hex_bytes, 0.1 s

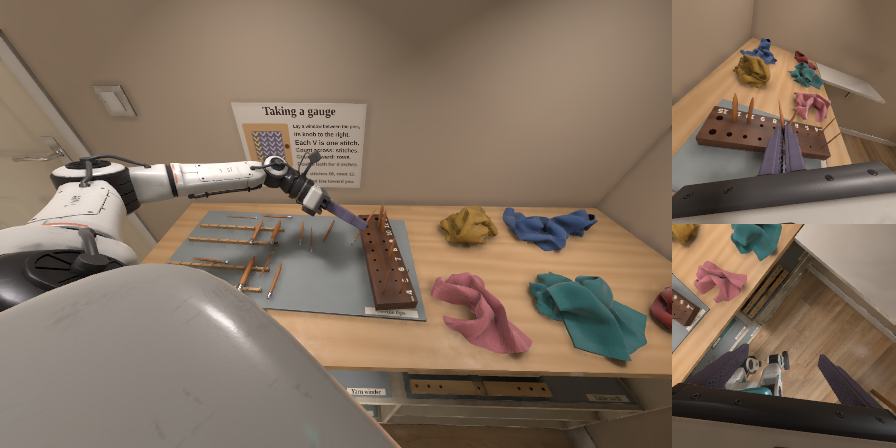R 344 214 -122, 7 99 13, 51 8 -86, 128. L 68 397 451, 84 53 -14, 12 -43 -89, 5. Base. Head 42 41. Camera 545, 0 66 75, 100 0 0

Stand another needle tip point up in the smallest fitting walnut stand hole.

8008008008008008000007FE85D83C7AE8708BCFFF800800800800800
